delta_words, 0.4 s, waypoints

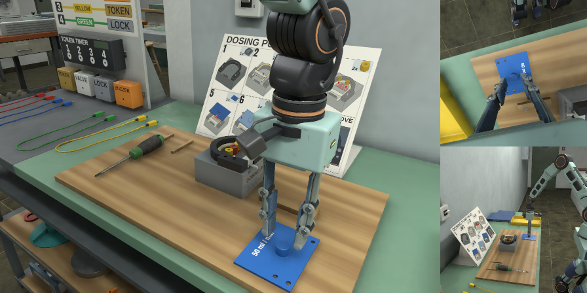R 97 322 367, 1 100 0, -83 1 56, 37. Base. Camera 1191, 0 45 89, 100 0 0

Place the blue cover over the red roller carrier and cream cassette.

R down 23 away 1 tipaway 0 B500500500
